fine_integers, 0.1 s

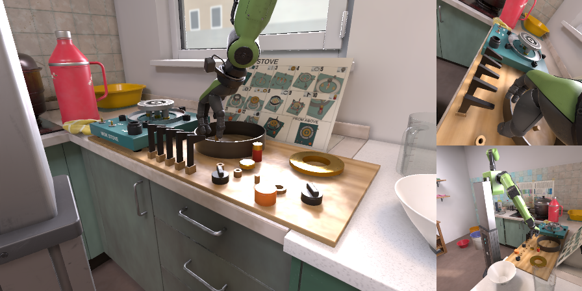R 147 -468 900, -7 7 -100, 100 -2 -7, 50, tips 15 14 124, 23 79 125, 6 79 125, -10 41 66. Base. Camera -389 -131 1097, 78 -52 -35, -56 -83 -2
14673,-46767,90046,-21770,-21323,48,4988,1476,1426,12418,2338,7935,12544,634,7893,12512,-974,4067,6580,0,0,0

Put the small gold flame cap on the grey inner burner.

10069,-47980,88365,-21609,-21682,-74,5000,1484,1403,12418,2336,7947,12544,631,7898,12508,-976,4065,6589,-2,0,0
